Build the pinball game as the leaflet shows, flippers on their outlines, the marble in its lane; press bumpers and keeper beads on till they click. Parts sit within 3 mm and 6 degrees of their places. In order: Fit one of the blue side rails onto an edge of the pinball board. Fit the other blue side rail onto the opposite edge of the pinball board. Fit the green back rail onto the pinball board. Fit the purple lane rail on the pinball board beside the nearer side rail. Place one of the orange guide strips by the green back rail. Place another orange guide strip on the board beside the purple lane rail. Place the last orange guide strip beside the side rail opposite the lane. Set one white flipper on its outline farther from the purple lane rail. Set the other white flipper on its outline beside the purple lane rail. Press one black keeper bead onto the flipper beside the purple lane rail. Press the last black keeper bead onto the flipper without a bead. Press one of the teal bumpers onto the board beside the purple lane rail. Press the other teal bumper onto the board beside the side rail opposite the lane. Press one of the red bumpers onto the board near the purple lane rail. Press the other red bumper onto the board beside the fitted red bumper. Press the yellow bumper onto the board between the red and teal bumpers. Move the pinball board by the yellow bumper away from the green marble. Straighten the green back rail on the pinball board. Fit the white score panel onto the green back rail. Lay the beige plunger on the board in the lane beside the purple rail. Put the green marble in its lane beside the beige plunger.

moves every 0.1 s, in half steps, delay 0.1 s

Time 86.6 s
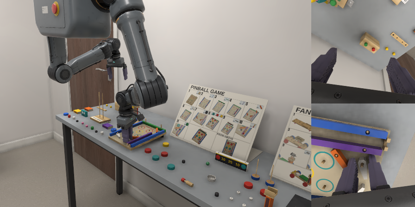C517 R471631523505600505458507410019e498549443 L444576631510597520406503533094e382556558

R510462492500502500508
R536452473499502502500
R569454454499502502500
R594470441497504501500
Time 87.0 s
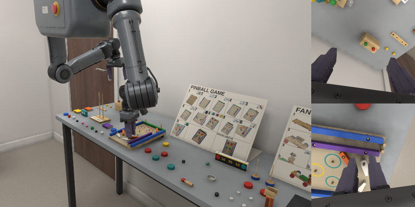C517 R477621519504600505457506410025e491549437 L444575631511597520406503533094e382556558

R605484434496504502500
R606492432496504502500
R606498432496504502500
R611504433496504502500e558478472
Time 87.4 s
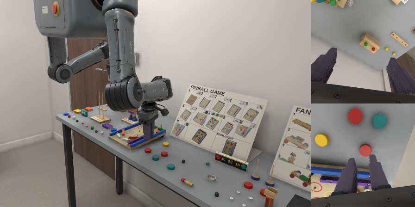C517 R500618504502600503454504411025e479548429 L444576631510597520406503533094e382556558

R610508435497504501500e608452452
R607512435497504501500e616438450
R597520440498504503500e581450466
R577526454
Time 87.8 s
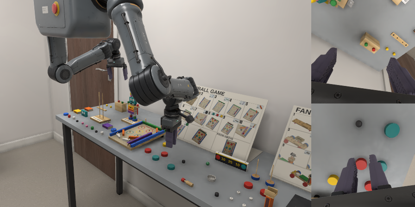C517 R524620490501600501452501413025e498539420 L445576631511597520406504533094e382556558

R555528466499502502500
R532526480
R514520492
R504512498
